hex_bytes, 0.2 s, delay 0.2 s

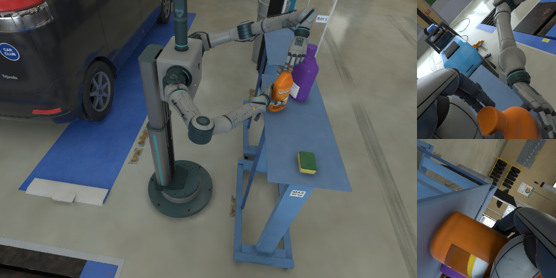R 401 780 1044, 93 27 26, -27 1 96, 56, tips 15 14 122, 20 84 123, 5 85 123, -12 85 120, -29 101 98. L 399 599 1042, 0 100 -1, 34 1 94, 32, tips 15 -20 122, 24 -67 123, 5 -67 123, -8 -28 64, -17 -31 57. Camera 1845, 3 73 69, 100 -4 0

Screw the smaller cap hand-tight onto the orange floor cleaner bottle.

8007FF8008008008008F58008008008008008008008008008008008008008008008007FF800800800800D127F683F8148047E08098067DF819800800800800800800
